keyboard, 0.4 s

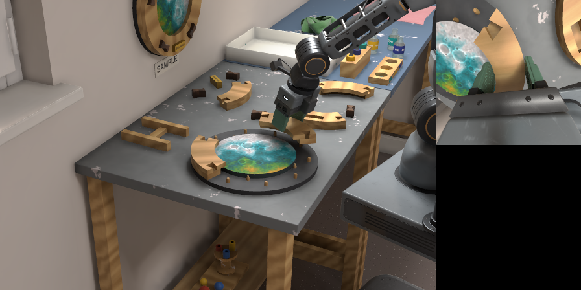R 169 678 1410, -22 95 23, 73 0 69, 57. Base. Camera 749, 0 47 88, 100 1 0

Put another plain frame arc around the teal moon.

> f7 x12
